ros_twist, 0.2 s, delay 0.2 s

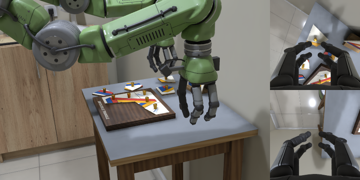R 492 -301 105, 0 1 -100, -2 100 1, 20, tips 19 -18 147, 18 18 146, -18 17 146, -18 -17 146. L 588 196 57, 0 0 -100, 50 -87 0, 23, tips 18 23 146, 18 -16 146, -18 -16 146, -18 16 146. Base. Camera 171 -955 462, 24 90 -37, 96 -28 -6

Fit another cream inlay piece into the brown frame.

right_twist: {linear: {x: 0.000, y: 0.000, z: 0.000}, angular: {x: 0.00, y: 0.00, z: 0.00}}
right_gripper: {position: 0.020}
right_thumb: {thumb_x: 0.000, thumb_y: 0.000, thumb_z: 0.000}
right_index: {index_x: 0.000, index_y: 0.000, index_z: 0.000}
right_middle: {middle_x: 0.000, middle_y: 0.000, middle_z: 0.000}
right_ring: {ring_x: 0.000, ring_y: 0.000, ring_z: 0.000}
left_twist: {linear: {x: 0.000, y: 0.000, z: -0.005}, angular: {x: 0.00, y: 0.00, z: 0.00}}
left_gripper: {position: 0.020}
left_thumb: {thumb_x: 0.000, thumb_y: 0.015, thumb_z: 0.006}
left_index: {index_x: 0.000, index_y: -0.030, index_z: 0.012}
left_middle: {middle_x: 0.000, middle_y: -0.030, middle_z: 0.012}
left_ring: {ring_x: 0.000, ring_y: 0.030, ring_z: 0.012}
cmd_vel: {linear: {x: 0.000, y: 0.000}, angular: {z: 0.00}}
